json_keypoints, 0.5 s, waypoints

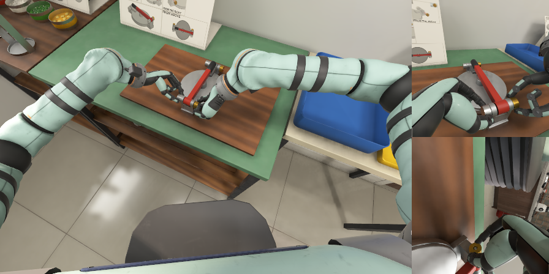R 467 -15 65, 59 49 -65, -80 48 -36, 8, tips 12 24 104, 13 52 105, 6 37 58. L 506 42 68, -47 -57 -68, -84 52 15, 8, tips 14 -24 104, 13 -53 105, 6 -36 56. Base. Head -5 54. Camera 153 -6 502, 43 -5 -90, -8 -100 2
{"right": {"points": [397.1, -73.3, 142.8, 478.5, -21.5, 70.1, 456.2, -8.2, 60.0], "thumb": [11.9, 23.8, 104.1], "index": [13.3, 51.5, 104.8], "middle": [5.7, 37.0, 57.6]}, "left": {"points": [562.4, 110.2, 148.8, 494.3, 49.3, 69.7, 517.9, 34.8, 65.5], "thumb": [13.7, -24.1, 104.2], "index": [13.1, -53.1, 105.1], "middle": [5.5, -36.2, 56.1]}, "base": [0.0, 0.0, 0.000], "head": [-0.085, 0.946]}

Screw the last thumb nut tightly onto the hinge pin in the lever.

{"right": {"points": [437.6, -98.2, 148.5, 483.4, -23.4, 65.2, 457.6, -7.8, 70.7], "thumb": [11.6, 21.1, 104.2], "index": [13.2, 53.5, 104.1], "middle": [5.7, 37.0, 58.2]}, "left": {"points": [525.9, 133.9, 143.6, 492.3, 51.4, 61.6, 517.5, 36.4, 72.4], "thumb": [13.9, -21.5, 104.2], "index": [14.2, -55.6, 105.3], "middle": [5.5, -36.2, 56.0]}, "base": [-0.1, 0.0, 0.000], "head": [-0.086, 0.943]}
